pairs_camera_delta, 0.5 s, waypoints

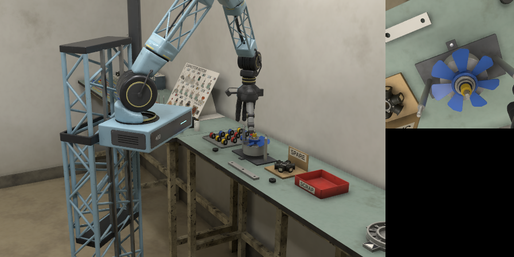R 242 -26 2174, 0 95 30, -5 -30 95, 152, tips 0 -93 176, 30 91 178, 0 91 178, -30 90 178. Base. Camera 793, -1 -96 -30

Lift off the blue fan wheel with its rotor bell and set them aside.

position x=+13 y=-20 z=+58 rotation rx=+0.6 ry=+45.8 rz=+13.7 grip=-1 thumb thumb_x=+0 thumb_y=+0 thumb_z=+0 index index_x=+0 index_y=+0 index_z=+0 middle middle_x=+0 middle_y=+0 middle_z=+0 ring ring_x=+0 ring_y=+1 ring_z=+0 | base forward=+0 left=+0 turn_left=+0.0
